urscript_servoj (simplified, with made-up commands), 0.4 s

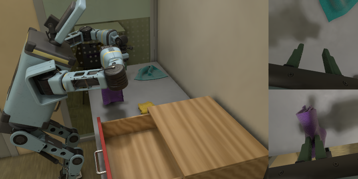R joints 130 36 -88 124 100 -89 -86, 395 -107 151, 0 4 -100, -10 -99 -4, 10. L joints 128 34 -99 88 -83 85 62, 571 184 105, 0 0 -100, 14 -99 0, 46. Torso joints 350. Base. Camera 141 -1302 793, 28 82 -50, 94 -35 -5
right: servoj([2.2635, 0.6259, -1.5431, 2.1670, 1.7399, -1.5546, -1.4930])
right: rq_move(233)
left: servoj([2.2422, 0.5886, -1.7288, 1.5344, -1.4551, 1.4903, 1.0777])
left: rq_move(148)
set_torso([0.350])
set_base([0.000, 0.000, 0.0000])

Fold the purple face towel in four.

right: servoj([2.1263, 0.9480, -1.5323, 2.3037, 1.6472, -1.4100, -1.6792])
right: rq_move(242)
left: servoj([2.2420, 0.5892, -1.7288, 1.5342, -1.4551, 1.4904, 1.0768])
set_base([0.000, 0.000, -0.0004])
